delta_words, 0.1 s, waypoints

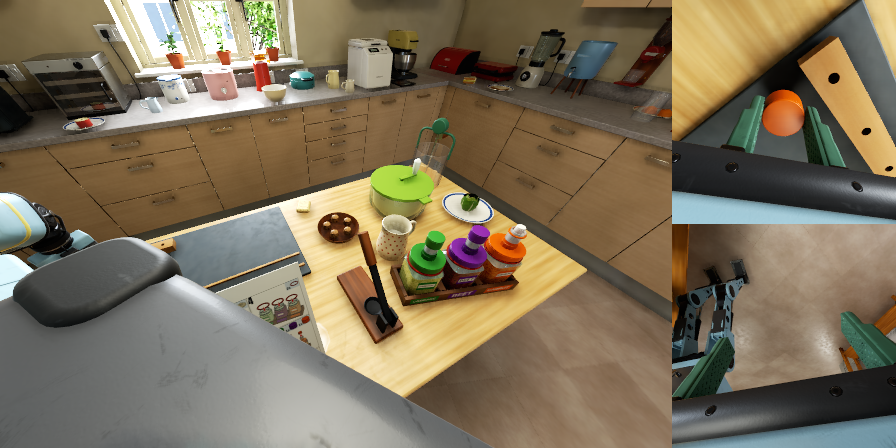R 519 271 -69, -10 97 -21, 90 0 -44, 110. L -717 562 377, -1 100 1, 40 -1 92, 40. Base. Head 26 44. Camera 622, 0 70 72, 100 0 0

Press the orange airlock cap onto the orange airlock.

R up 1 tipaway 1 L right 1 up 22 near 2 tipright 1 close 11 B501500500
